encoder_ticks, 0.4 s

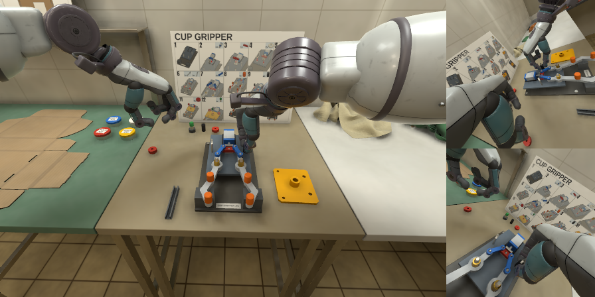R joints 142 44 -102 120 65 -66 69, 721 -51 68, 2 2 -100, 96 26 2, 0, tips 22 44 153, 24 73 155, 9 55 79. L joints -28 124 69 106 110 -51 -11, 743 186 114, 0 0 -100, -57 82 0, 8, tips 24 -38 133, 26 -78 136, 8 -54 93. Torso joints 278. Base. Camera 265 2 391, 80 2 -60, 2 -100 0
3666,2549,890,3410,2783,1302,2828,0,22,44,153,24,73,155,9,55,79,1728,3453,2838,3258,3298,1468,1927,8,24,-38,133,26,-78,136,8,-54,93,278,0,0,2048

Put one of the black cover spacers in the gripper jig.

3663,2549,888,3410,2778,1303,2830,0,22,53,150,25,65,152,9,55,79,1729,3453,2839,3258,3299,1467,1927,7,24,-38,134,26,-78,135,8,-54,93,277,0,0,2048
